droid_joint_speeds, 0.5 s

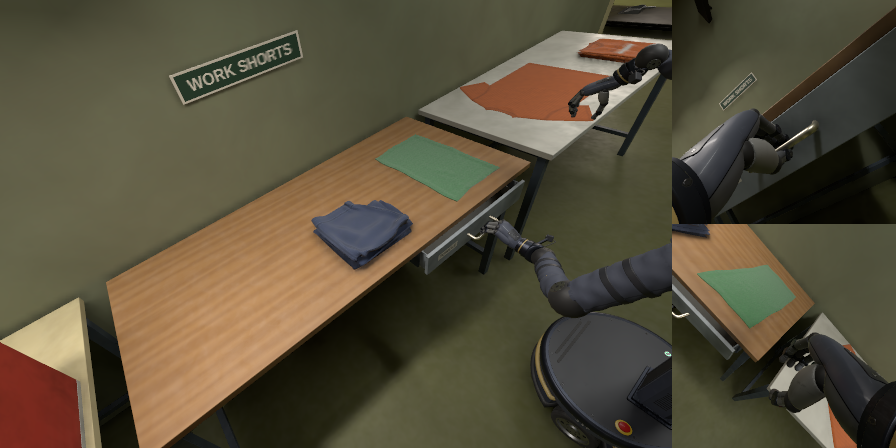R joints 70 66 -51 109 74 -79 24, 547 -312 370, 0 0 -100, 97 25 0, 45, tips 15 17 124, 21 77 125, 4 77 125, -13 78 122, -27 80 109. L joints 31 24 -82 76 -67 -64 121, 596 95 39, 82 -1 -58, -58 2 -82, 0, tips 16 -44 123, 22 -54 126, 4 -50 124, -12 -56 121, -28 -59 110. Torso joints 655. Base. Camera 189 998 1013, 63 -35 -69, -61 -78 -16

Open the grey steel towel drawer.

[0.00, 0.00, 0.00, 0.00, 0.00, 0.00, 0.00, 0.53, 0.000, 0.000, 0.000, 0.000, 0.000, 0.000, 0.000, 0.000, 0.000, 0.000, 0.000, 0.000, 0.000, 0.000, 0.000, -0.17, 0.11, -0.02, 0.26, -0.09, -0.16, -0.09, 1.00, 0.000, 0.000, 0.000, 0.000, 0.000, 0.000, 0.000, 0.000, 0.000, 0.000, 0.000, 0.000, 0.000, 0.000, 0.000, 0.000, 0.000, 0.000, 0.000]
